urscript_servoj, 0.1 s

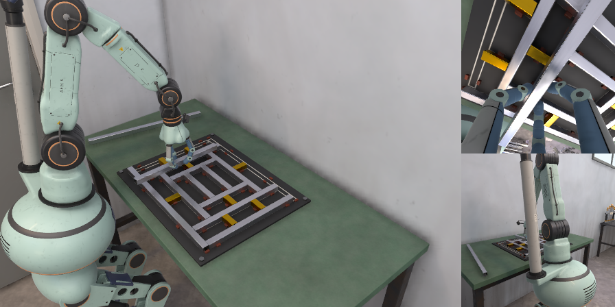R joints 18 -1 136 6 35 65, 278 -93 69, 1 0 -100, 4 -100 0, 28, tips 0 -18 148, 20 13 147, -20 13 147. Torso joints 180. Base. Camera -231 -1108 844, 48 67 -56, 80 -60 -3
servoj([0.3094, -0.0196, 2.3689, 0.1001, 0.6034, 1.1415])
rq_move(205)
set_thumb([0.000, -0.018, 0.148])
set_index([0.020, 0.013, 0.147])
set_middle([-0.020, 0.013, 0.147])
set_torso([0.180])
set_base([0.000, 0.000, 0.0000])

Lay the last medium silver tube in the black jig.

servoj([0.2926, -0.0192, 2.3671, 0.0944, 0.6037, 1.1628])
rq_move(231)
set_thumb([0.000, -0.007, 0.143])
set_index([0.017, 0.005, 0.145])
set_middle([-0.018, 0.006, 0.145])
set_base([0.000, 0.000, -0.0001])
